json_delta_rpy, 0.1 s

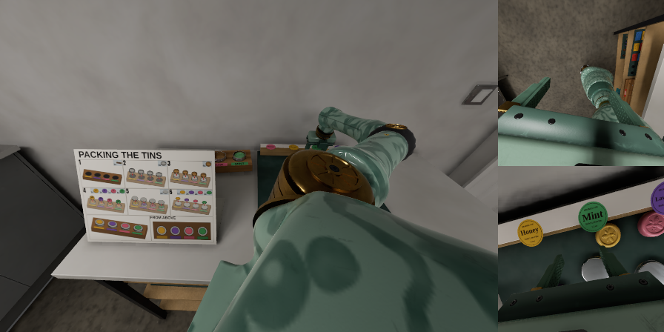R 18 -828 75, 10 -27 -96, -95 -30 -1, 67. L 360 309 330, 0 0 -100, 0 -100 0, 110. Base. Head -70 39. Camera 84 -81 537, 27 -73 -63, -94 -34 0

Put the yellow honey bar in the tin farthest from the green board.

{"right": {"position": {"x": -15.1, "y": -5.5, "z": -1.6}, "rotation": {"roll": -0.9, "pitch": -0.7, "yaw": -0.2}}}
